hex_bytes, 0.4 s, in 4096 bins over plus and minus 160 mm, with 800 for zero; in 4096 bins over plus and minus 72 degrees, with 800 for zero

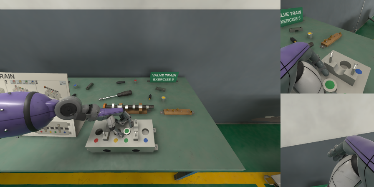R 349 -74 171, -63 63 45, 34 -30 89, 96, tips 15 -12 123, 21 106 124, 4 106 125, -13 107 122. L -60 381 192, 49 77 -40, -64 0 -77, 22, tips 16 -21 124, 15 -73 124, 6 -43 73, -10 -40 65. Base. Head 0 42. Camera 464, 0 67 74, 100 0 0

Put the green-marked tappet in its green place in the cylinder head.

80080080080080080000080080080080080080080080080080080080087F7F7736800800800B837FB8AB81E7F076D8258018008128007FF820800800800800800
